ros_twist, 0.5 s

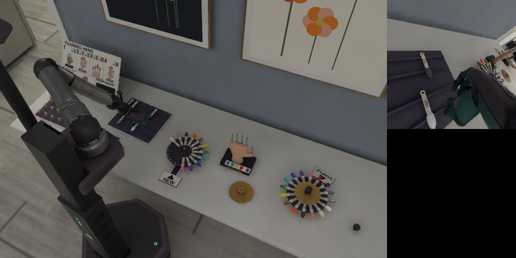R 426 96 57, -1 1 -100, 68 -73 -1, 6, tips 17 32 107, 18 62 108, 7 44 74, -10 40 66, -22 40 59. Base. Camera -384 -880 1501, 50 39 -78, 57 -82 -4

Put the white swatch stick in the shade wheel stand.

twist: {linear: {x: 0.000, y: 0.065, z: -0.023}, angular: {x: -0.02, y: 0.03, z: -1.03}}
gripper: {position: 0.006}
thumb: {thumb_x: 0.000, thumb_y: 0.000, thumb_z: 0.000}
index: {index_x: 0.000, index_y: 0.000, index_z: 0.000}
middle: {middle_x: 0.000, middle_y: 0.000, middle_z: 0.000}
ring: {ring_x: 0.000, ring_y: 0.000, ring_z: 0.000}
little: {little_x: 0.000, little_y: 0.000, little_z: 0.000}
cmd_vel: {linear: {x: 0.000, y: 0.000}, angular: {z: 0.000}}
